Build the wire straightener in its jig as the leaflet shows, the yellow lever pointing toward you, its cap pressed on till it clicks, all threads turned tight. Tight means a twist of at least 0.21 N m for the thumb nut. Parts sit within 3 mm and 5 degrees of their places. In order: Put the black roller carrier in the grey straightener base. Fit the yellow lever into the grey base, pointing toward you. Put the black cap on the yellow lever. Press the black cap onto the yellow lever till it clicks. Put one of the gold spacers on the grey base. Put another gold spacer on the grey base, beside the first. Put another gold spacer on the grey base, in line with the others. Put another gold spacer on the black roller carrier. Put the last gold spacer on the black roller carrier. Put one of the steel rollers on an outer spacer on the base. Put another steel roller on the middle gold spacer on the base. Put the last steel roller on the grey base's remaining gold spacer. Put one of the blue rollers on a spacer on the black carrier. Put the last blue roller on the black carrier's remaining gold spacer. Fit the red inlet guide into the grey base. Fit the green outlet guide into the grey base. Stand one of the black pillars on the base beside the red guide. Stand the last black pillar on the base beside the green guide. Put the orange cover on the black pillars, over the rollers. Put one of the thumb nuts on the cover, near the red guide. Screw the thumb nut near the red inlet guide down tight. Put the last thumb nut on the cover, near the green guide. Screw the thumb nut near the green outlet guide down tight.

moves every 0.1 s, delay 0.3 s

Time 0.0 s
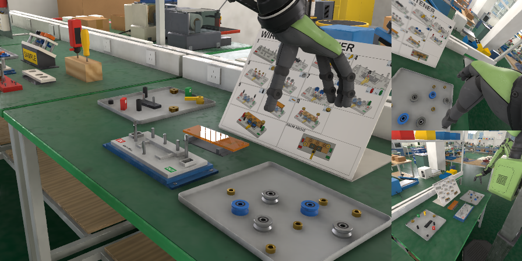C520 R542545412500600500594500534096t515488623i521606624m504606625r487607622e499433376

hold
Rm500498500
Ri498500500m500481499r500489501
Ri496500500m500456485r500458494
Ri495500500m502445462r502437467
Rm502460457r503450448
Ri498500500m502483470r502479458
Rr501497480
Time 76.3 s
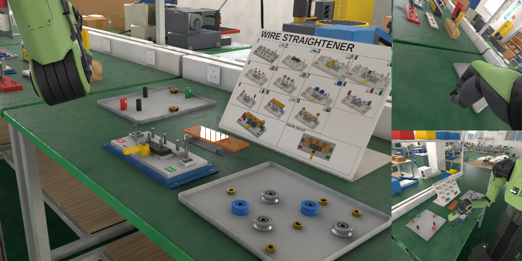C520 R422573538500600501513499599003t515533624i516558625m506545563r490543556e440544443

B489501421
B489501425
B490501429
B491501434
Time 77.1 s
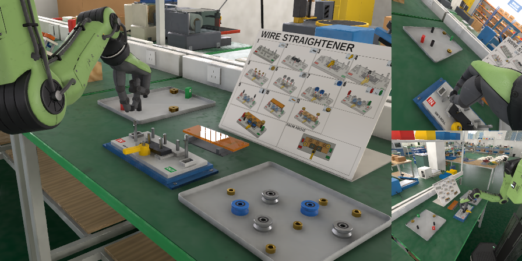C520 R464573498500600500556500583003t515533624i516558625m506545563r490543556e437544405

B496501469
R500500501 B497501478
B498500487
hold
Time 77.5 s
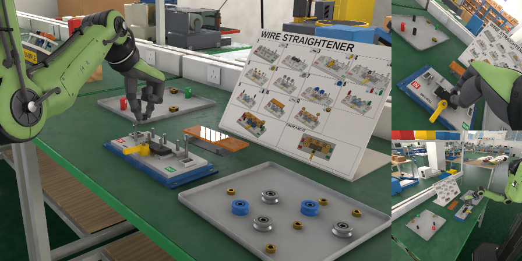C520 R473573482500600500568500573003t515533624i516558625m506545563r490543556e433544395

R500500501
hold
hold
hold
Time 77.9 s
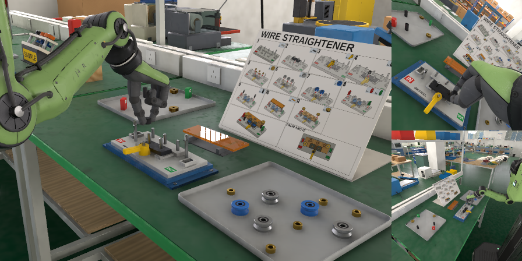C520 R476573475500600500572500569003t515533624i516558625m506545563r490543556e431544392

R497507503500498500500
R494514506500496500500
R493519508500495500500
R493519508500495500500
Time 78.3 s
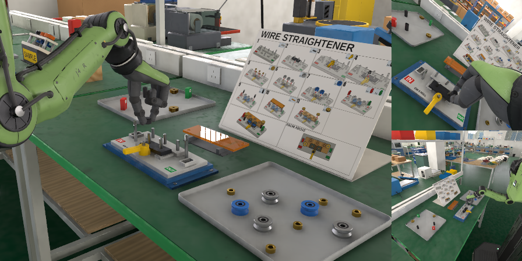C520 R476574475500600500572500570003t515533624i516558625m506545563r490543556e431544392

R494516506500495500500
R495512504
R497507502500498500500
hold
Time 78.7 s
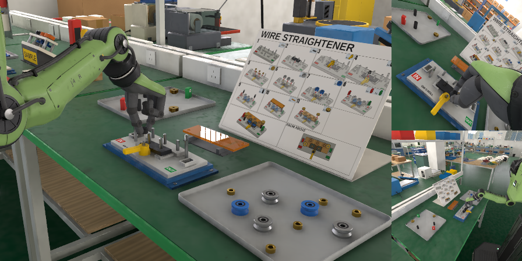C520 R473580478500600500567500574003t515533624i516558625m506545563r490543556e427545394

hold
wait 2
R500502500
R500503500
R500505500
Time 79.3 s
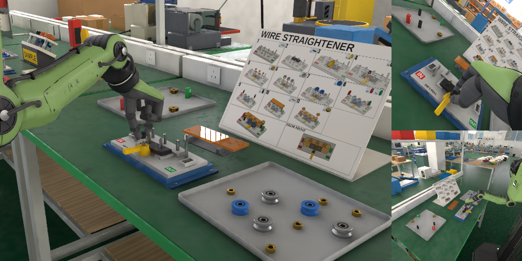C520 R472584479500600500565500576003t515533624i516558625m506545563r490543556e425545395

R500505500
R500506500
R500505501
R500505500
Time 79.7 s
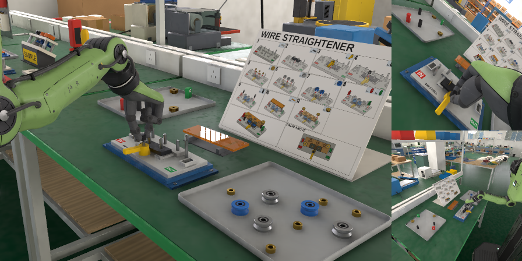C520 R472585479500600500565500576003t515533624i516558625m506545563r490543556e425545395

R499505500
hold
Rt503526489i505473487
hold
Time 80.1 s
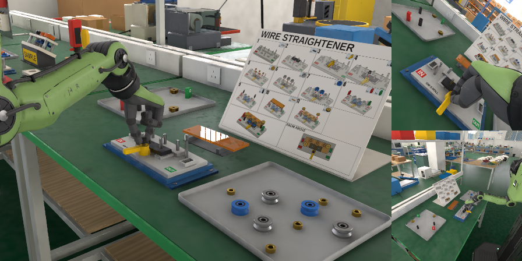C520 R472587480500600500565500576003t515533624i516558625m506545563r490543556e424545395

hold
R499501500
R500503500500499500500
R500504500t507526490
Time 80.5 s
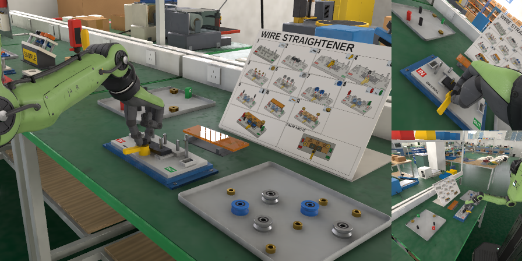C520 R472588480500600500564500576003t514534624i517559625m506545563r490543556e424545395

R500505500
R500507500
R500508499
R500509499
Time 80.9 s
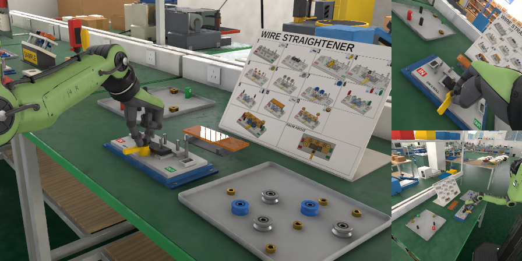C520 R472588480500600500564499577003t513534624i517558625m506545563r490543556e424545395

hold
R501501501500500500500t506527489i504474488
R501501500
R500501500500500500500
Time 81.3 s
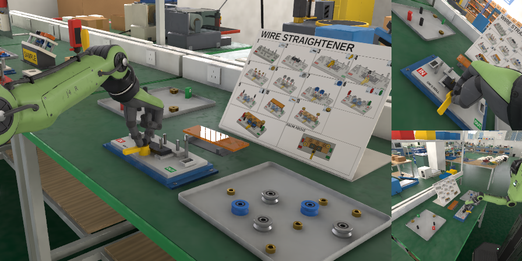C520 R472588480501600501564499577003t512534624i517558625m506545563r490543556e424545395

hold
hold
hold
R500499499
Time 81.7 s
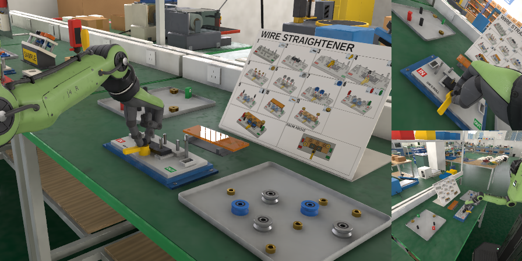C520 R472588480501600501564499577003t512534624i516558625m506545563r490543556e424545395

R500496499
hold
hold
hold
R500495500
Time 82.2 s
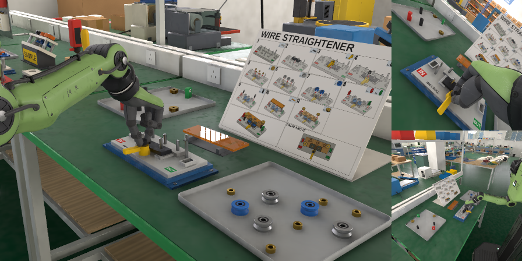C520 R472588480501600501564499577003t512534624i516559625m506545563r490543556e424545394

R500492500499501500500
R500491499t504527489
R500492500
hold
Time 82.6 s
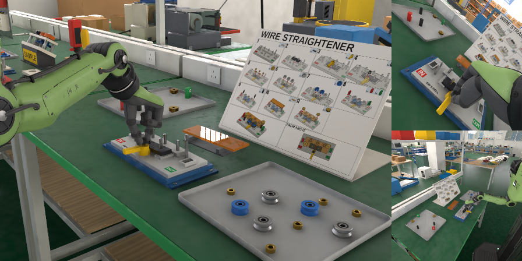C520 R472587480501600500564499577003t513534624i516559625m506545563r490543556e424545395

hold
R500500500
hold
hold
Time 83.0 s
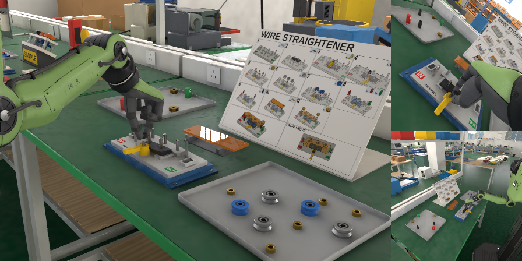C520 R472583479500600500565500576003t511534624i516559625m506545563r490543556e425545395

R499500500
R499500499501500500500
hold
hold
hold
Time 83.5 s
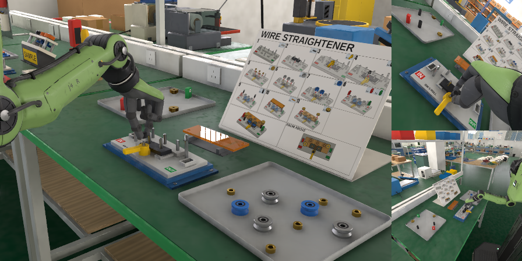C520 R472583479500600500565500576003t511534624i516559625m506545563r490543556e425545395

R500501501
R499503501
R499504500499500501500
R500505500
R500505500500500500500
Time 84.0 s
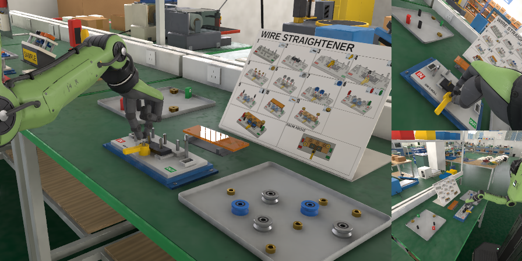C520 R472584479501600501565499576003t511534624i516559625m506545563r490543556e425545394

R500506500
R500505500
R500506500
hold
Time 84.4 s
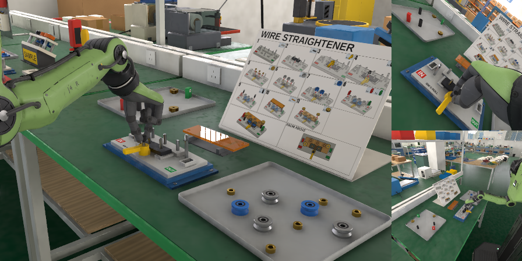C520 R472585479500600500565500576003t511534624i516559625m506545563r490543556e424545395

R500499500500500500500
hold
hold
R500500499
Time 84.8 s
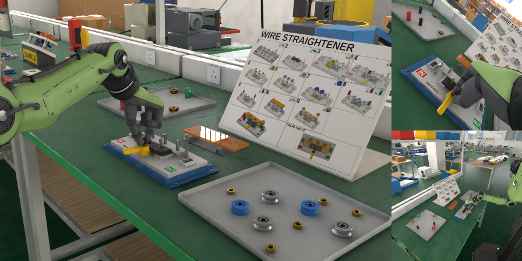C520 R472588480500600500565500576002t511534624i516559625m506545563r490543556e424545395

hold
hold
R499500499
R499502499
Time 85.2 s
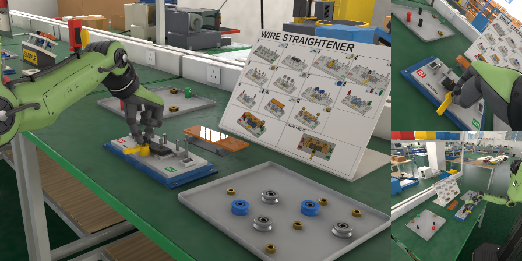C520 R472587480500600501565500576002t511534624i516559625m506545563r490543556e424545395

R499504499499500500500
hold
hold
hold
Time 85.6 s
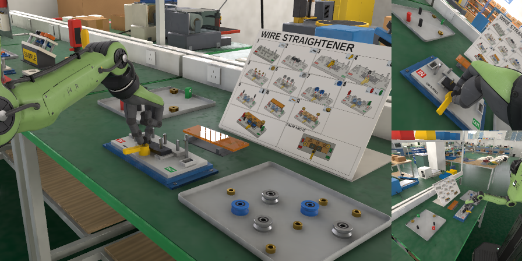C520 R472587480500600501565499576002t511535624i516559625m506545563r490543556e424545394

R500501499
R500503499
R500505499500499500500
R499506499
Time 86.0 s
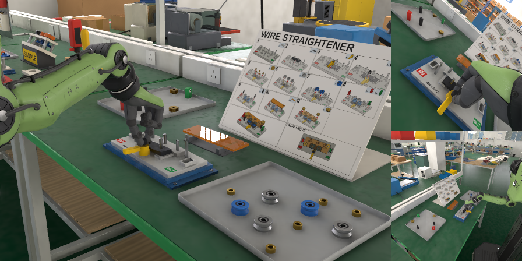C520 R472588480500600500564500576002t511535624i516559625m506545563r490543556e424545395

R500507498
R500509498
R500510498
R500512498
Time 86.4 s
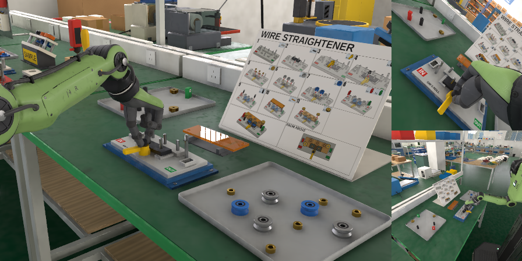C520 R472588480501600501564499577002t510535623i516559625m506545563r490543556e424545395

R501514498
R501501501500500500500
R501501500499500500500
hold
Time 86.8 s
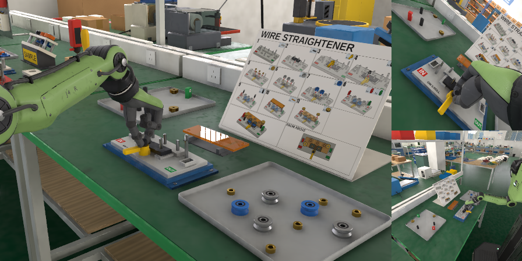C520 R472588480501600501564499577002t510535623i516559625m506545563r490543556e424545395

R500502499500500500500
hold
hold
R500499498499500500500
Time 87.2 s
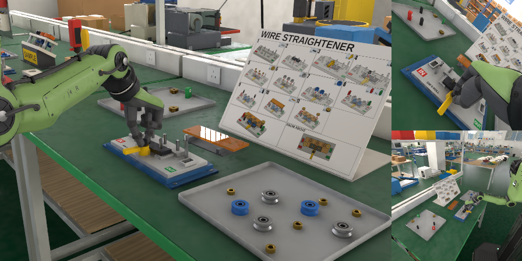C520 R472588480500600500564499577002t510534624i516558625m506545563r490543556e424545395

R500496498
R500497498
hold
hold
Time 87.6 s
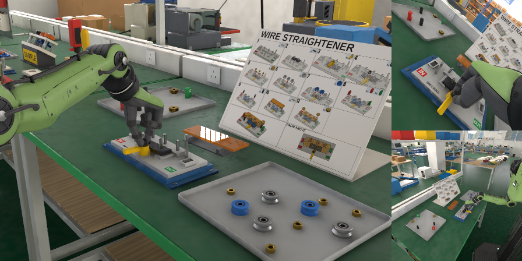C520 R472588480500600500564500577002t510534624i516559625m506545563r490543556e424545395

hold
R500495499
R499491499500501500500
R499490499
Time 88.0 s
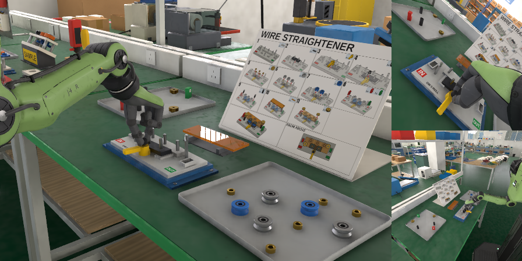C520 R472587479501600500564500577002t511534624i516559625m506545563r490543556e424545394

R500492500
hold
hold
hold
